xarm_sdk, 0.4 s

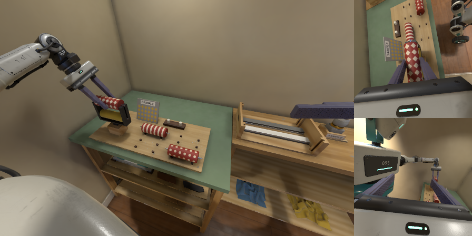R 354 -68 370, -44 90 -7, 89 44 8, 128. L 417 581 194, 31 -36 -88, -95 -22 -24, 47. Camera 143 46 509, 67 42 -62, 53 -85 0
right.set_servo_cartesian([354.0, -67.6, 370.2, 130.8, -83.9, 165.4])
right.set_gripper_position(850)
left.set_servo_cartesian([416.9, 581.1, 193.9, -164.7, -24.0, -83.4])
left.set_gripper_position(313)

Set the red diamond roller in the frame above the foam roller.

right.set_servo_cartesian([354.1, -67.7, 370.1, 130.7, -83.9, 165.5])
left.set_servo_cartesian([417.0, 581.9, 186.7, -165.5, -24.4, -83.1])
left.set_gripper_position(281)
